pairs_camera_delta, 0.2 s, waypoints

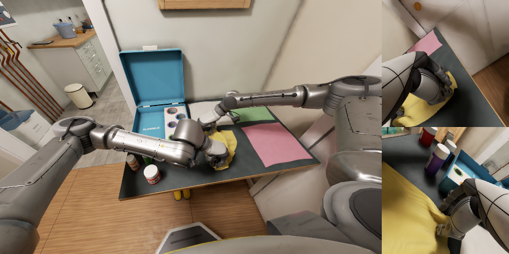R 76 40 691, -3 69 72, -99 10 -14, 29, tips 14 23 134, 25 68 136, 7 68 136, -12 68 132. L 103 157 542, 2 70 72, -99 13 -10, 0, tips 18 -45 132, 25 -60 135, 6 -49 133, -12 -52 132. Base. Head -12 46. Camera 542, 0 -69 -72

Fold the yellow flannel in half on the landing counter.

R: position x=-1 y=+3 z=+2 rotation rx=-0.2 ry=-0.4 rz=+0.3 grip=-7 thumb thumb_x=+0 thumb_y=+1 thumb_z=+0 index index_x=+0 index_y=-6 index_z=+0 middle middle_x=+0 middle_y=-6 middle_z=+0 ring ring_x=+0 ring_y=-6 ring_z=+0 | L: position x=+0 y=+0 z=+0 thumb thumb_x=+1 thumb_y=-15 thumb_z=-6 index index_x=-2 index_y=+12 index_z=-4 middle middle_x=+0 middle_y=+3 middle_z=-2 ring ring_x=+0 ring_y=-1 ring_z=+0 | base forward=+0 left=+0 turn_left=+0.0
